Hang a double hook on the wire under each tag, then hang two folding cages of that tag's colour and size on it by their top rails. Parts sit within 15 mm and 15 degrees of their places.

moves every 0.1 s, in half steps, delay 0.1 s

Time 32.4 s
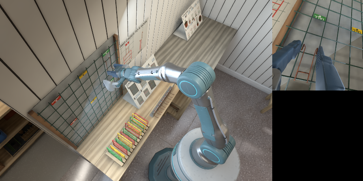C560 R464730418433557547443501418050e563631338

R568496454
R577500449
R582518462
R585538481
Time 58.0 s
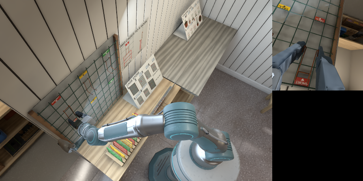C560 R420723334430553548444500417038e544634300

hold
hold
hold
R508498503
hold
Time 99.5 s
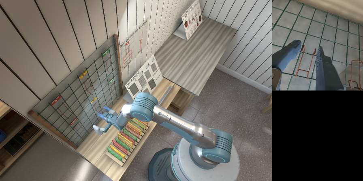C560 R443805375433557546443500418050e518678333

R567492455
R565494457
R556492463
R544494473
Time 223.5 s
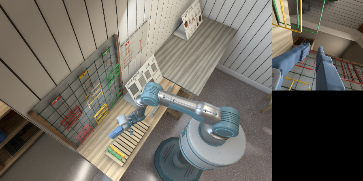C560 R465809335424509436492400496024e532710369

R543526488500460500500
R539528487500460500500
R535530486500460500500
R529534485500462498500
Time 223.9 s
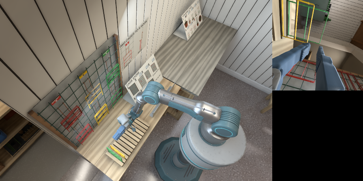C560 R472815332444509418493400493024e534719373

R524534482500464498500
R513530482500472500500
R505526485502480500500
R502514490502490500500
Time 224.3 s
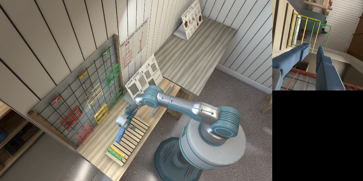C560 R475822329462510408494401492024e535729372

R503502496500496500500
hold
hold
hold
R489498482
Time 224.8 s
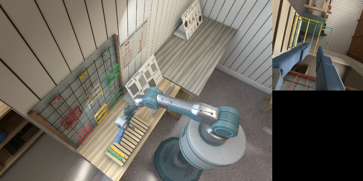C560 R475823328464510407494401492024e535730371

R476500463
R472502454
R475502461
R480502468
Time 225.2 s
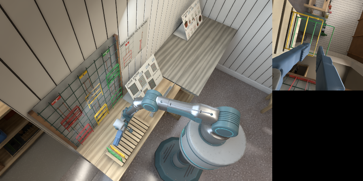C560 R470824322464510407494401492024e532732365

R483502470500502500476
R491502482
R497502493
hold
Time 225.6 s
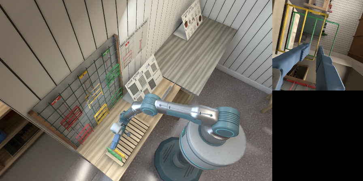C560 R467825317463510407494401492018e532734362

R504498501
hold
hold
hold
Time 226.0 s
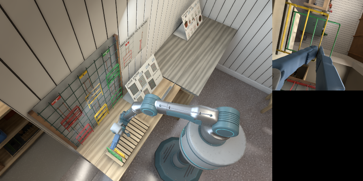C560 R467825317463510408494401492002e532734362

R504470501
R504444501
R502418502
R503412505502500500500
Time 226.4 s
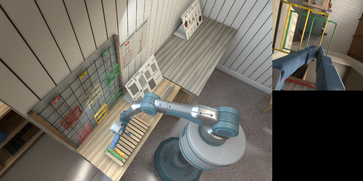C560 R467818317463510408494401492002e530724363

R499406518500508502500
R496404532500518502500
R491408547498528502500
R489414557499536504500
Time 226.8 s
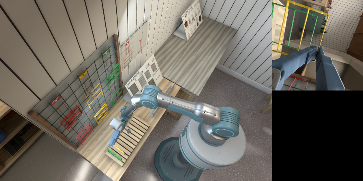C560 R466800321455510411494401492002e531704366

R490418563499540504500
R490418563499540504500
R490418563497540504500
R490418563497540504500
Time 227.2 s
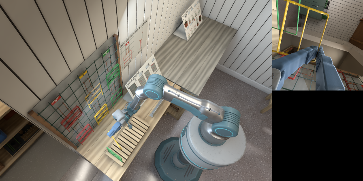C560 R463784334432509427494400494002e536686369

R493418562499540504500
R495418562499540504500
R497418560499542504500
R497418560499542504500
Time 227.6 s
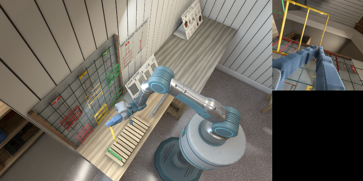C560 R462768346414506449495400496002e542671368

R497418558500542502500
R497418558499540504500
R499416559499540504500
R500418557499542504500
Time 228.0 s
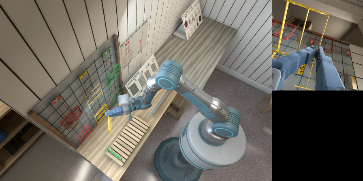C560 R461752358403505475496400497002e548656363

R502418557499542504500
R502418557499542504500
R502416557499542504500
R502420557499542504500
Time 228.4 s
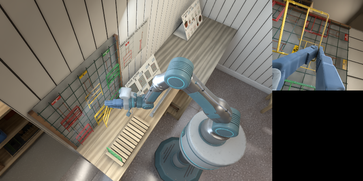C560 R461736370400502503498400499002e556644356

R498428557499540504500
R490438553499538504500
R481458545500532502500
R477478534498524502500
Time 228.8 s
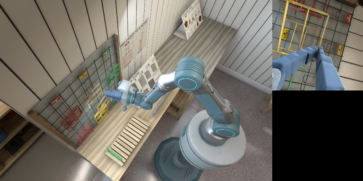C560 R460723381404500529500400499002e561637349

R484492519
R495496507500504502500
hold
hold
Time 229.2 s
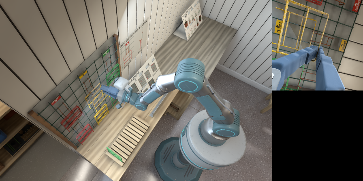C560 R457722385407500537500400500002e560638348

hold
R486496510500502500500
R469496523
R458498531500504500500
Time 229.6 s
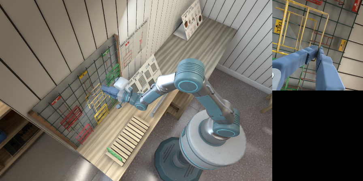C560 R455721386407500537500400500002e559639349

R460500531
R474510522
R488520512500502500500
R499526504
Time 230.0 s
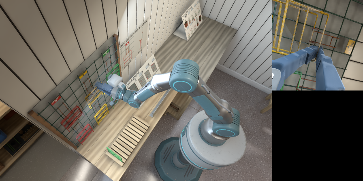C560 R447723391408500539500400500002e555643351

R502524500
R497516504
R492506509
R492498509
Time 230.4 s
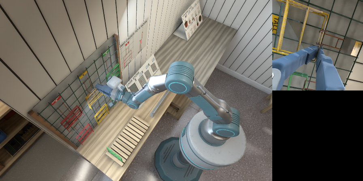C560 R446728392408500539500400500002e552647352

hold
hold
hold
hold
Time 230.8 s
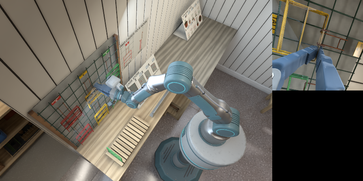C560 R445728393408500539500400500002e552647352

R504496501500500500511
R504494501
hold
R504494501
hold
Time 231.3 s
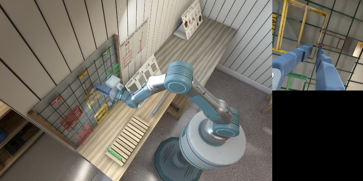C560 R445728393408500539500400500017e552647352

hold
hold
hold
hold
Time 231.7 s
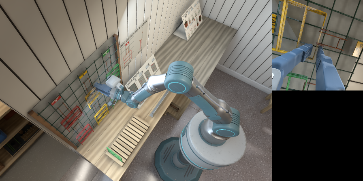C560 R445728393408500539500400500017e552647352

R507494497
R525488486
R546480472
R565474457
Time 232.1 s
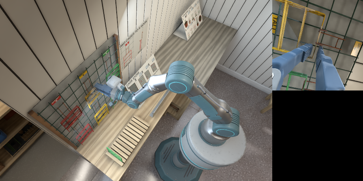C560 R449726390408500539500400500017e555644351

R571478448500496500507
R562504440500484500500
R546536439500472500500
R527562442500464498500
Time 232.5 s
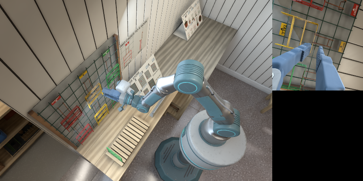C560 R461727379405500530499400500024e558639349

R514572446500460498500
R510576445500458498500
R512578445498458498500
R513576443501458496500
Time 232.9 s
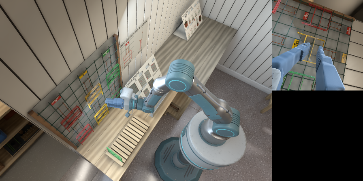C560 R463742368400502504498400499024e551649356

R512576445501458496500
R512576445500456498500
R514578446500456498500
R514578446500456498500
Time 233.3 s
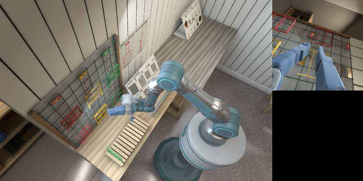C560 R465758357403504476496400498024e545662364

R516578446501458496500
R516578446501458496500
R516576446501458496500
R516576446501458496500
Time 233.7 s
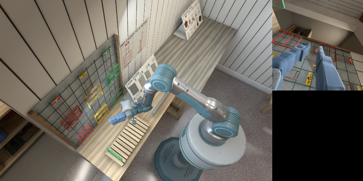C560 R467773346414506450495400496024e540676370

R516576446501458496500
R516578446500458498500
R516576448500458498500
R516576448501458496500
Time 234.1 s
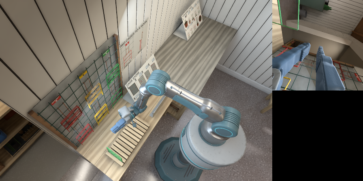C560 R470789335432508427495400494024e536693372

R513574450501458496500
R509574451501460496500
R504570456500464498500
R501554464502472498500
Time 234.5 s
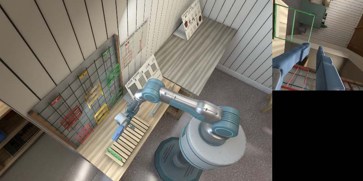C560 R471805325455509411494400493024e532710369

R498538475502480498500
R498518487
R503506494500496500500
hold
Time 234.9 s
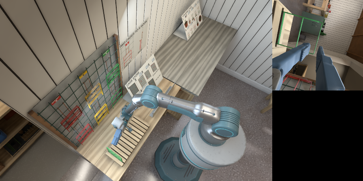C560 R470810322464510407494401491024e531717367

hold
hold
R489498482
R476500465
R472502454
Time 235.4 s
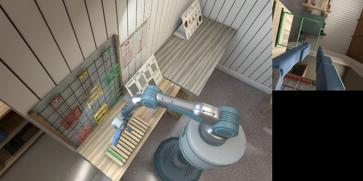C560 R469810320464510407494401491024e530718364

R477502459
R480500466
R483500472500500500476
R489502484
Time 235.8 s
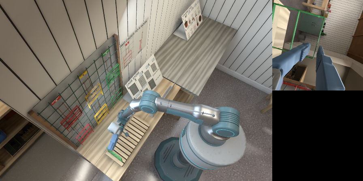C560 R463811312464510407494401491024e528720358

R497504493
hold
hold
hold
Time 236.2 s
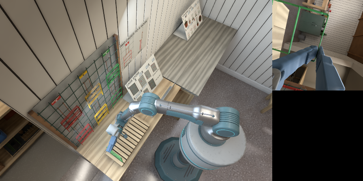C560 R462812310464510407494401491002e528722358

hold
hold
R504470501
R504444501
R502420500
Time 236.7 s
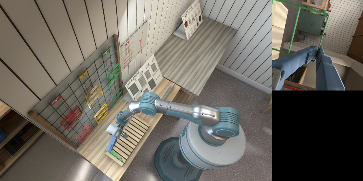C560 R462808310463510408494401492002e528716358

R506416503500502500500
R511422518500510500500
R520440536500522502500
R526464558498532502500
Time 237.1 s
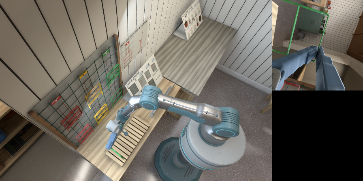C560 R464793314456511411494401491002e529700360

R527484572498538502500
R527496584500538500500
R526498590500538500500
R525498598500540502500
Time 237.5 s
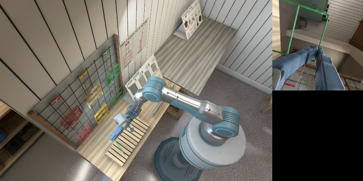C560 R469792330434510425492401494002e534694368

R523500604500540502500
R523504608500540500500
R522504610500542500500
R525502608500542502500
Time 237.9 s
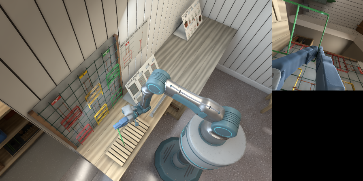C560 R473793351416509447492400496002e539693379

R525502608500542502500
R524504610498540502500
R522504612498540500500
R524504610500542500500
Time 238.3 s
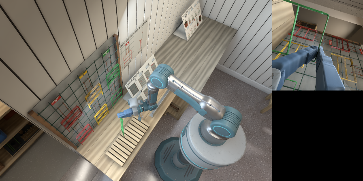C560 R478794374404508472492400499002e545694388

R524502610500542500500
R524502610500542502500
R524502610500542502500
R524502610500542502500
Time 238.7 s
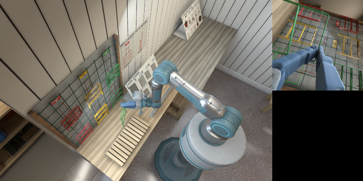C560 R483795396400508500492400501002e550695394

R525502608500542502500
R517504605500540500500
R509506595500538500500
R495506572500532500500
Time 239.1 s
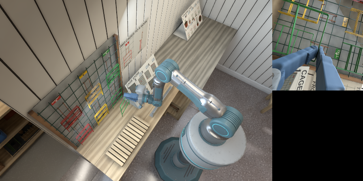C560 R486796418404507526493400503002e552697397

R485506548500524502500
R486502522
R491498506500506500500
R498496498
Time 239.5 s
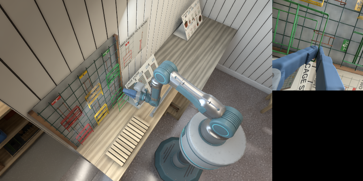C560 R484797425407507537494400504002e550699396

hold
hold
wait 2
R499498496
hold
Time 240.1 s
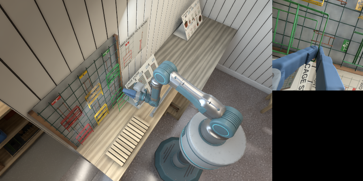C560 R484797424407507537494400504002e550699395

hold
hold
R486498510
R470498519500504500500
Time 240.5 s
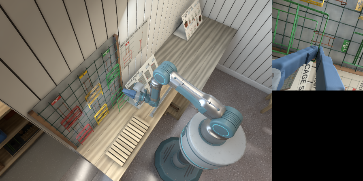C560 R483798425407507537494400504002e549699395

R458498527500506500500
R459500525500506500500
R470508519500504500500
R484520511
